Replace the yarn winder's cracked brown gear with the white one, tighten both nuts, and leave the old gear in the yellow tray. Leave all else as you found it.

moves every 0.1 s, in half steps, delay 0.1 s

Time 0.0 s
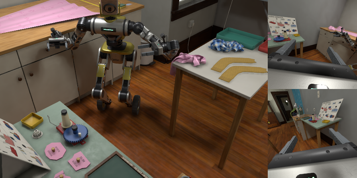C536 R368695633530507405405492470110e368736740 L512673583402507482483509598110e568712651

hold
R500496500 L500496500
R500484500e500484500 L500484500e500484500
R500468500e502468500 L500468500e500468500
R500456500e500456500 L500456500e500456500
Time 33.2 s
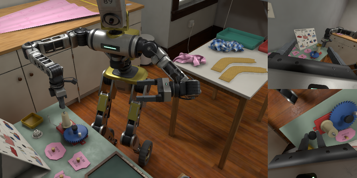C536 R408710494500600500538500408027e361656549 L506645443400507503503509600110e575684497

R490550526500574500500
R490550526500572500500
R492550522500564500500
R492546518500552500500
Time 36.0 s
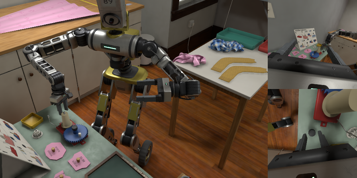C536 R406723499504599488454491412039e356663560 L506645443400507503503509600110e575684497

R508448476464550474500e480488554
R510450474466550470500
R512450472468548468500
R514452470468546466500
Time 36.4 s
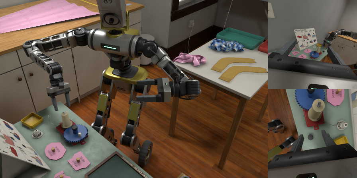C536 R408711494515590460423485438063e353662571 L506645443400507503503509600110e575684497

R512456470472542466500
R512462472476534466500
R512470472482526472500
R510480474486518480500
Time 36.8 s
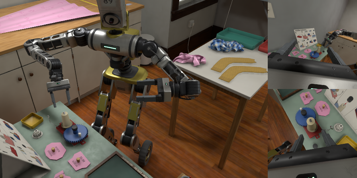C536 R411703488522577440408496462063e352664576 L505645443400507503503509600110e575684497

R508492478492510488500
R504504486
hold
R502502498
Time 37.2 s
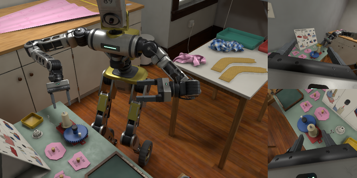C536 R412703484523574436406500466063e352665574 L505645443400507503503509600110e575684497

hold
hold
R502508494
R506518486
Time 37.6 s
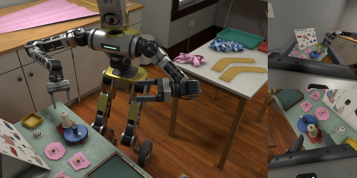C536 R412703484523574436406500466063e353665574 L505645443400507503503509600110e575684497

R510536472
R514548460
R516550456
R514546460e516522464
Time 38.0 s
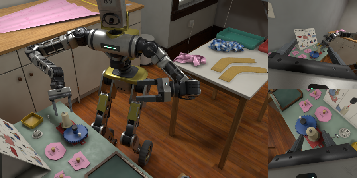C536 R415712476523574437406500466063e356671566 L505645443400507503503509600110e575684497

R510534472e512510472
R506522482e508510484
R504510490
hold
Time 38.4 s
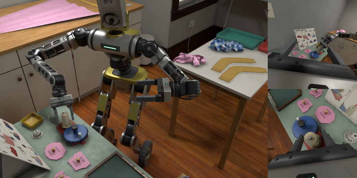C536 R417718472523574437406500466063e358673562 L505645443400507503503509600110e575684497

hold
R498500500500500500460
R498500500500500500460
R500500500500500500460
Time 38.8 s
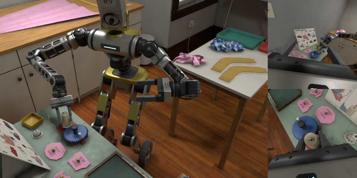C536 R417718472523574437406500466035e358673562 L506645443400507503503509600110e575684497

R498500500500500500490
R498500500500500500490
R498500500500500500490
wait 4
R498488500 L488506502498500500460
R498472500 L476516506494500498460
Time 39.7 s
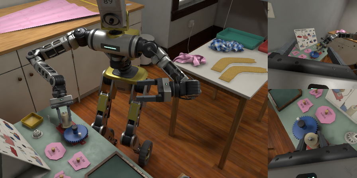C536 R417717472524574437406501466035e358673562 L505645443400507503503509600101e575685497

R498448500 L458530512476502490460
R498426500 L444540514458506480475
R498410500 L440542513444510474500
R496404500 L444542514438514471500
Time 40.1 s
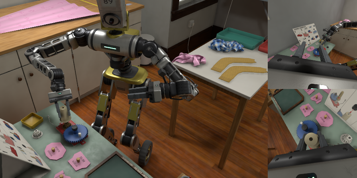C536 R416703472523574437406501466035e357668561 L494653445402520503510535593046e572686496

R490416508e490456504 L446542514436518471500
R480438522 L448542514436520469500
R458474540 L450542514438524469500
R442506553500500500500 L450542514438528469500
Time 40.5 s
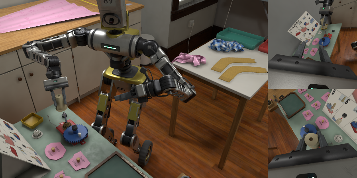C536 R411690476523574437406500466035e354661567 L483662448409542503534568565046e567685491

R435532559 L448540514440532469500
R437550559 L450540512444536470500
R440562555 L450540512446538470500
R444568552 L452540512448542472500
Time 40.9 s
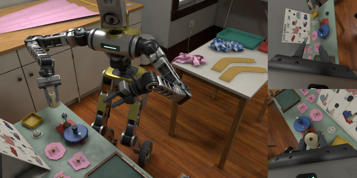C536 R398699489523574436406500466035e351661587 L472671451422562502562576520046e559682484

R448572548 L452540514450544472500
R454574544 L452540514454546470500
R462566536 L452540514456550470500
R470556526 L452538512458554470500
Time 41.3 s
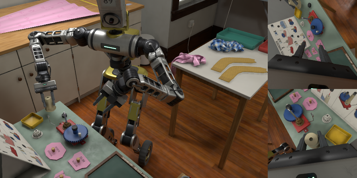C536 R388715498523574436406500466035e352660600 L461680454438579502575559470046e547679478

R482540514 L452538512462554470500
R492526508 L452538514464556470500
R498512502 L454538514468558470500
R500502500 L454538512472560470500
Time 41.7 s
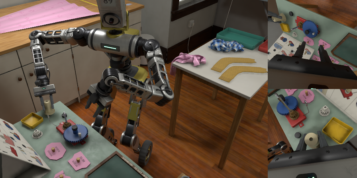C536 R385721500523574437406500466035e352660601 L451688457458591501563530428046e533675474

L454538512476562470500
L452538514480564470500
L454536514482564470500
L454536514486564470500e424462501
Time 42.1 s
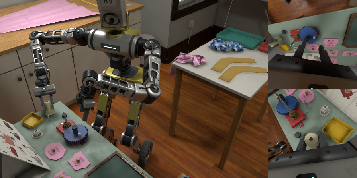C536 R385721500523574437406500466035e352660601 L441696459481598501526506404046e517670473

L454536512490558472500e426458505
L456536510494550476500
L460534512498536484500
L466530510500520492500
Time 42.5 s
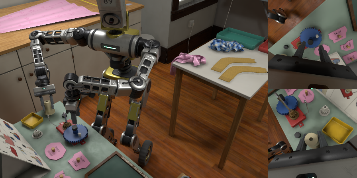C536 R385721500523574437406500466035e352660601 L432704462499600501490500401046e502664475

L480522504
L492514502
L498508500
L498504500
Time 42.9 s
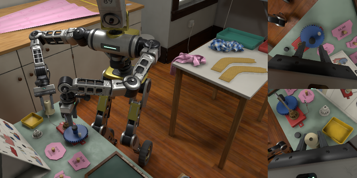C536 R386721500523574437406500466035e352660601 L429707463500600501487501401046e498665477

hold
hold
hold
R500510500 L500512500
R500520500 L500524502
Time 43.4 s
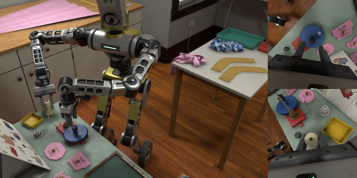C536 R386721500523574437406500466035e352661601 L429708463500600500487500401046e498665477

R500526500 L500542502
R502524500 L500552502
R502516498 L500546500
R500510500500500500519 L500530500500506500500
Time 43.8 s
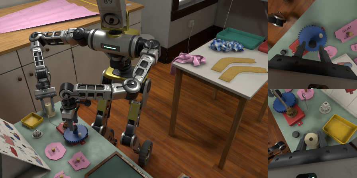C536 R386726500523574437406500466035e352662600 L429718463500600501487501401046e499670478

L500514500498536500500
L500506500498568500500
L500500500500582500500
R500498500 L500498500500580500500
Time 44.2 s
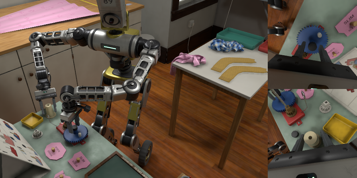C536 R386727500523574436406500466054e352662600 L429720463500600500449500414046e499670478

R498490506 L500500500500562500500
R496480514 L500500500500538500460
R490464526 L500498500500518500460e502492498
R486450538 L500498500500506500460
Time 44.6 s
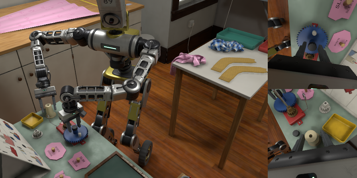C536 R385722503523574436406500466054e352659604 L429720463500600500424500435027e499669477

R484440544
R486442542
R490458532
R494474520
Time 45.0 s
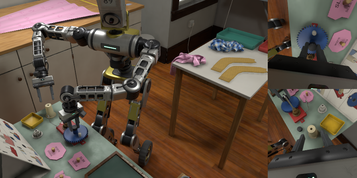C536 R382711511523574436406500466054e355651615 L429720463500600500424500435027e499669477

R496488508
hold
hold
hold
L500498498500458500500
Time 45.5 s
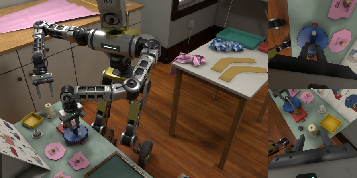C536 R381709512523574436406500466054e356650616 L429720463500600500424500435027e499669477

L500498498500416500500
L500498498500398500500
L500498500500396500500
L500498500500396500500e500506502
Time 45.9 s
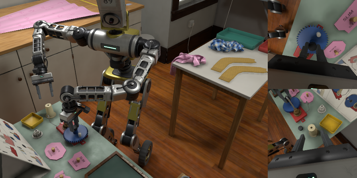C536 R381709512523574437406500466054e356650616 L429720463500600500471500404027e499671478

L500498500500398500500
L500498500500398500500
L500498500500398500500
L500498500500398500500
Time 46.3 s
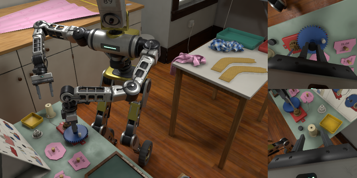C536 R381709512523574437406500466054e356650616 L429720463500600500545500411027e499673479

L500498502500398500500e500508504
L500498502500398500500
L500498502500398500500
L500498502500398502500
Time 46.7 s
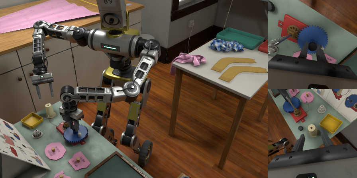C536 R381709512523574437406500466054e356650616 L429720463500600500594500466027e498675480

L500498502500398502500
L498498502500398500500e496510506
L498498502500398500500
L498498502500400502500
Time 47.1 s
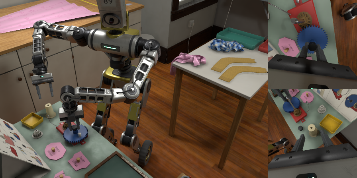C536 R381710512523574437406500466054e356650616 L429720463501600500592500540027e497678482

L498498502500400502500
L498498502500398502500
L498498502500404502500e494510508
L496498502500440502500
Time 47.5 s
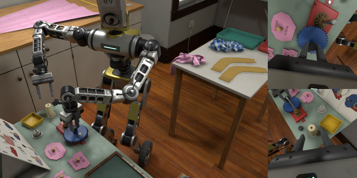C536 R381709512523574437406500466054e356650616 L429720463500600500541500591027e496682484

L496498502500478502500
hold
hold
L500500500500500500500
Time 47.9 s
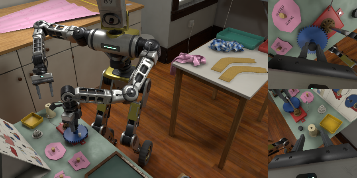C536 R381709512523574437406500466054e356650616 L429720463501600500523500597027e496682484

hold
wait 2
L498498500500508500514
L496498500500522500509
L496498502500556502500
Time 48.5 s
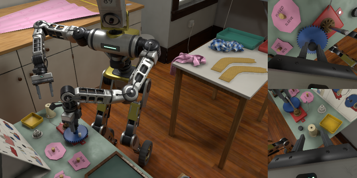C536 R381709512523574437406500466054e356650616 L429719463500600500530500595041e495681484

L500500500500590502500
L502500498500606500500
L502500500500610500500
L500500502500612500500e508480488
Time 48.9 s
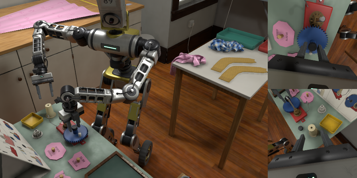C536 R381709512523574436406500466054e356650616 L429720463500600500586500552036e497679482

L500500500500612500500
L500500498500610500500
L500500500500610500500
L500500500500610500500
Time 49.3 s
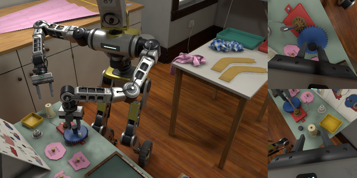C536 R381709512523574437406500466054e356650616 L429720463500600500596500473036e498675480

L500500500500612500500
L500500500500612500500
L500500500500610500500e504482492
L500498500500610500500
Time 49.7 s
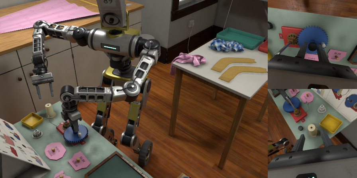C536 R381710512523574437406500466054e356650616 L429720463500600500546500411036e499672479

L500498500500610500500
L500500500500612500500
L500500500500612500500
L500500500500610500500
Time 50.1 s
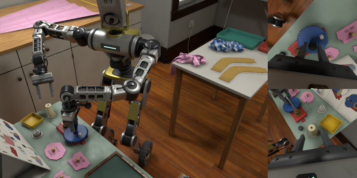C536 R381709512523574437406500466054e356650616 L429719463500600500466500406036e499670478

L500500500500610500500e504486496
L500500500500612500500
L500500500500612500500
L500502500500610500500
